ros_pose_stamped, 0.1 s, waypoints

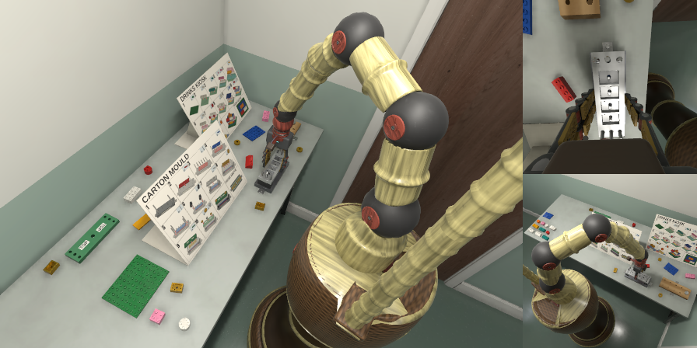R 470 -251 69, -1 0 -100, -99 -16 1, 57. Base. Camera 99 542 993, 31 -58 -75, -81 -58 11
pose: {position: {x: 0.4702, y: -0.2514, z: 0.0690}, orientation: {x: 0.762, y: -0.648, z: -0.002, w: 0.002}}
gripper: {position: 0.0574}
base: {forward: 0.0000, left: 0.0000, turn_left: 0.000}

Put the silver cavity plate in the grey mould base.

pose: {position: {x: 0.4694, y: -0.2509, z: 0.0682}, orientation: {x: 0.762, y: -0.648, z: 0.003, w: 0.003}}
gripper: {position: 0.0676}
base: {forward: -0.0002, left: 0.0004, turn_left: 0.000}
